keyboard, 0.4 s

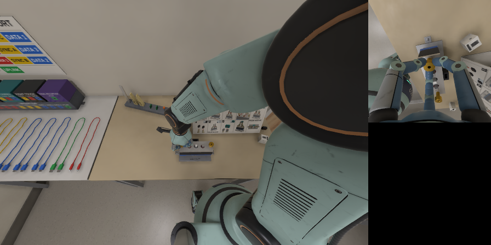R -14 576 234, 0 100 0, 66 0 75, 16, tips 0 -16 145, 13 7 145, -15 8 146. Base. Head 0 58. Camera 705, 0 85 53, 100 0 0

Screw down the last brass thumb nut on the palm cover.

> f1 e47 z4 index 1 2 1
